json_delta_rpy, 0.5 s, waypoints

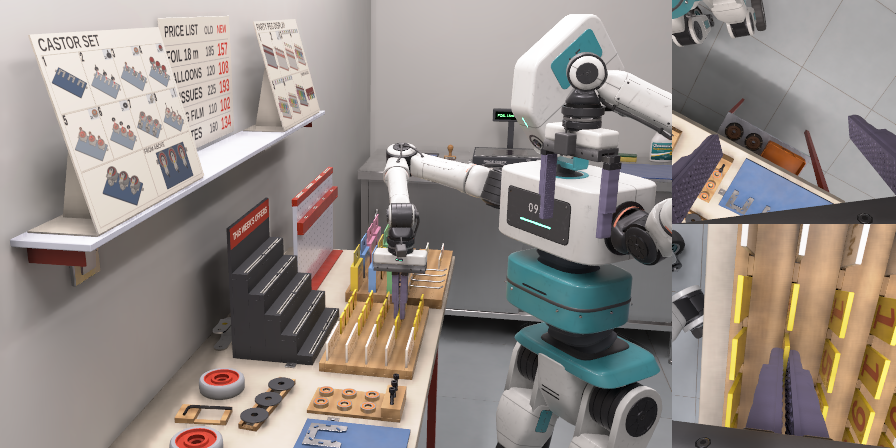R 332 -273 58, 0 1 -100, 78 -63 0, 4. L 329 300 444, 0 0 -100, 0 100 0, 128. Base. Camera 1277 1258 807, -43 -86 -27, -89 45 -1

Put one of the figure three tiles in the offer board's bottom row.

{"right": {"position": {"x": 1.5, "y": -1.4, "z": 31.0}, "rotation": {"roll": -0.3, "pitch": 0.3, "yaw": 0.0}, "grip": 0.00}, "left": {"position": {"x": 0.0, "y": 0.1, "z": 0.0}}, "base": {"forward": -0.6, "left": 0.1, "turn_left": 0.0}}
